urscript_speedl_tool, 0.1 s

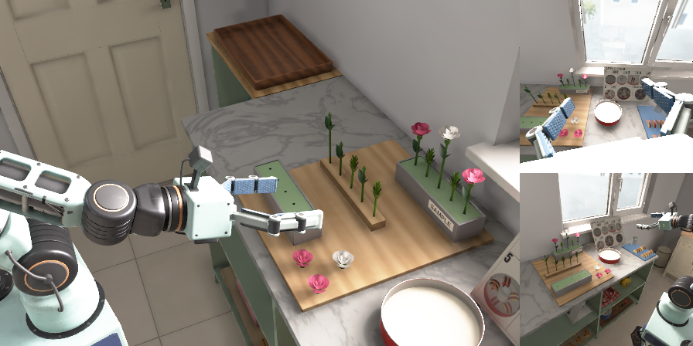R 22 577 627, 89 29 34, 42 -29 -86, 138. Base. Camera 1042, -4 64 77, 100 6 0

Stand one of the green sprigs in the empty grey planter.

speedl(in_tool([0.000, 0.000, 0.000, 0.00, 0.00, 0.00]), a=5)
rq_move(0)
set_base([0.052, 0.162, -0.23])
